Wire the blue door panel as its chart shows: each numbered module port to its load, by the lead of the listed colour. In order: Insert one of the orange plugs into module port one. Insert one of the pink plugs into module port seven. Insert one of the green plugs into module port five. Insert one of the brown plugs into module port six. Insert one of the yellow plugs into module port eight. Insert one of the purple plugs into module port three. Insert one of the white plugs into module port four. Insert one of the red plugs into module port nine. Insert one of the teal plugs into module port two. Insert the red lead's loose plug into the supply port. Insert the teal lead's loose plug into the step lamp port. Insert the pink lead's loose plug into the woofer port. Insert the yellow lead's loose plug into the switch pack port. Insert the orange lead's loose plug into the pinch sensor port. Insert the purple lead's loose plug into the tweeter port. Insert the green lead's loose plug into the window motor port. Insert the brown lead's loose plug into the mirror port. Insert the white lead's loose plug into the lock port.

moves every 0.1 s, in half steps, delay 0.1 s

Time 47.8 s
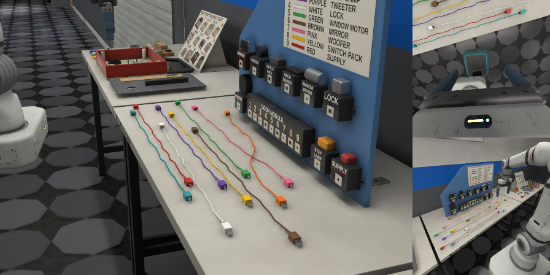C520 R436565607500600500514500401110e345493624

hold
B500500497
B500500490
B501500478
B502500465
R501500498 B502500452
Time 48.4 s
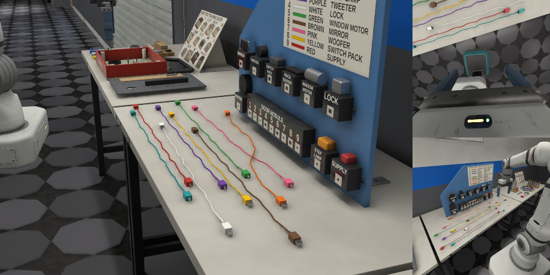C520 R435565604500600500511500401110e345493623

R499500498 B502500439
B502500426
R499500498 B503499415
B503499404
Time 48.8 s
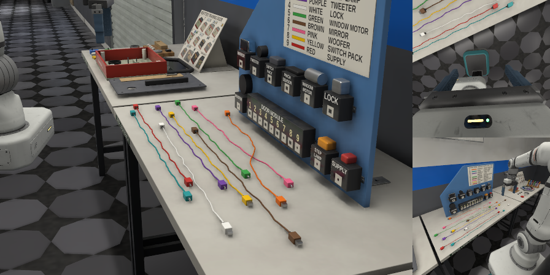C520 R433565592500600500499500400110e346493622

B504499395
R500500500 B504499388
R501502498500502500500 B503498385
R499500498 B502499382
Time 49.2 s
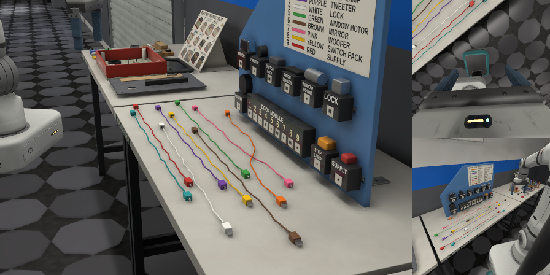C520 R425565567499600500475500403110e348493618

B503497382
B505494384
B503496388
B501498392
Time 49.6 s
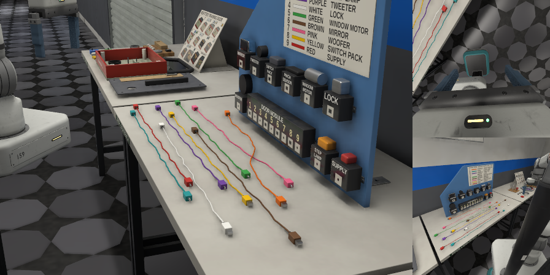C520 R413565547499600500454500411110e348493614

R497496511 B502493404
B503491413
B500495423
B501493432
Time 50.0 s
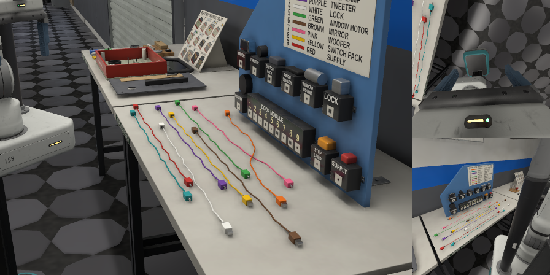C520 R397565532499600501436500423110e348493612

R501498504 B502490449
B500491461
R503500503500498500500 B499492473
B498491486
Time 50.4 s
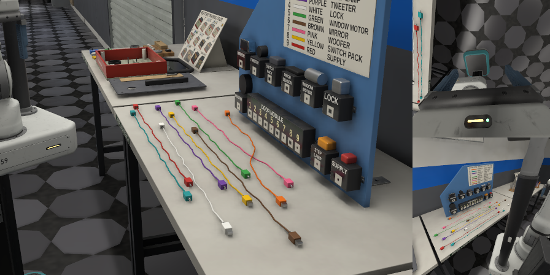C520 R388565527499600500428500431110e348493610

R501502496 B499490498
R502500499 B501490508
B503490522
B506491538
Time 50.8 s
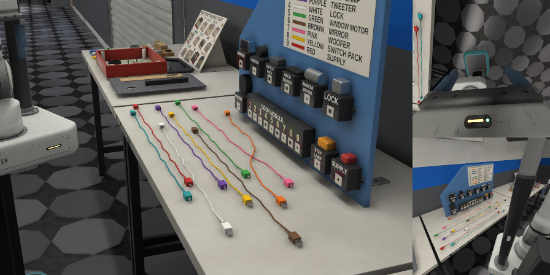C520 R388565526500600500428500431110e349493609

B508491556
R504500501 B510491571
B512492585
B515493600
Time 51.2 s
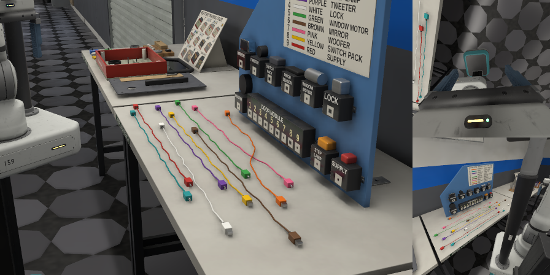C520 R401564527500600500434500425110e354493606

R502502501 B517494611
R502502501500498500500 B518495623
B520497631
B522499637
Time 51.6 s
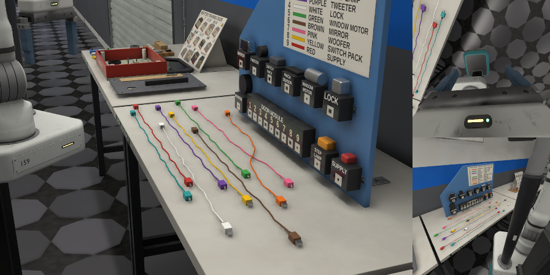C520 R419565534500600500448500415110e359493604

B524501640
B522500641
R495498497 B523502640
B525507633
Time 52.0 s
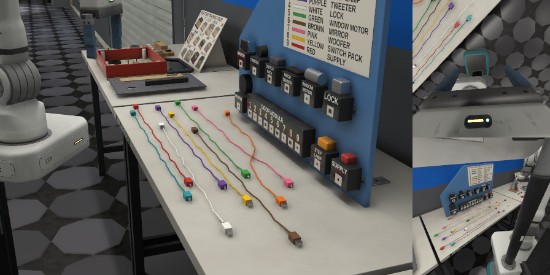C520 R447564553500600500475500403110e371493603

B524506626
R502502499 B518501616
B521507601
B521512586
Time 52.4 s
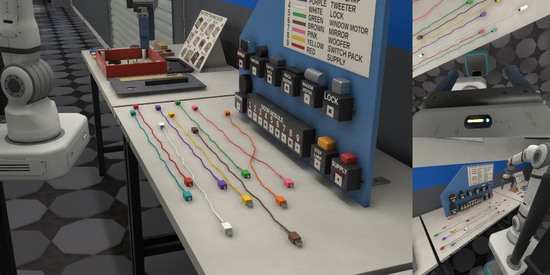C520 R468564580500600500504500400110e381493607

R512504513 B517506576
B517507571
B518512551
B514509538
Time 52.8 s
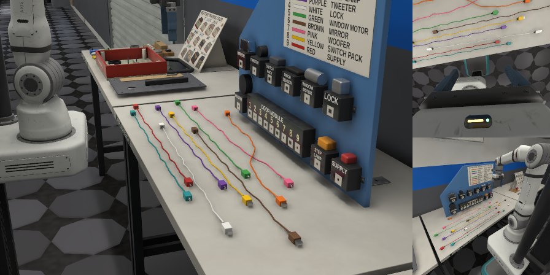C520 R478564600500600500523500403110e386493609

R498500492500502500500 B510507529
B506509522
B503510516
R503502503 B501510512
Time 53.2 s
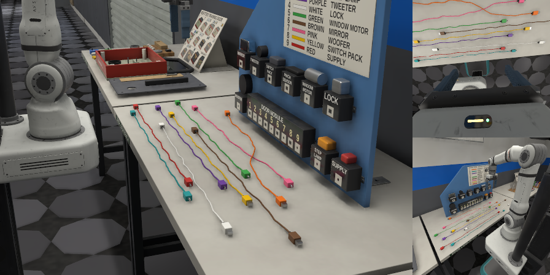C520 R484565611499600499529500404110e391493611

hold
hold
hold
hold
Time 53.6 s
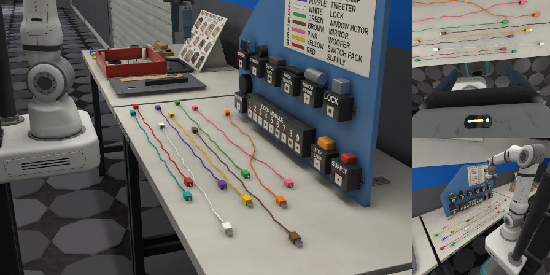C520 R484565610500600500530500405110e392493611

hold
hold
hold
hold
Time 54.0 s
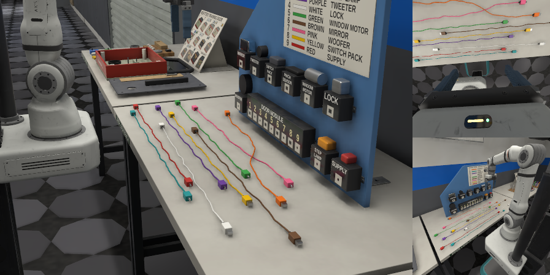C520 R483565610500600500530500405110e392493611

B500500500
R500504500
R500514500e500514500
R500528500e500530500
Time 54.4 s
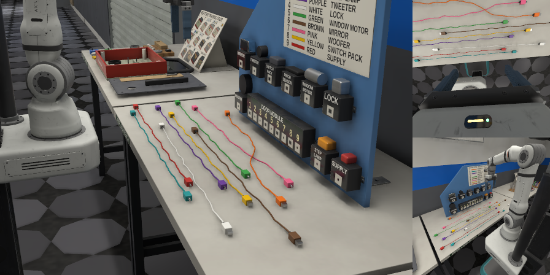C520 R483565610500600500530500405110e392493611

R500538500e500540500
R500546500e500542500
R500552500e502542499
R500546500e500542500
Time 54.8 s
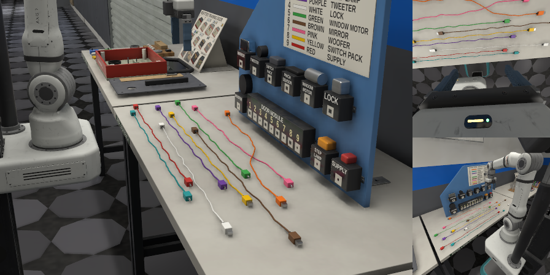C520 R483575610500600500530500405110e392501611

R500540500e500542500
R500540500e500542500
R500542500e500542500
R500542500e500542500
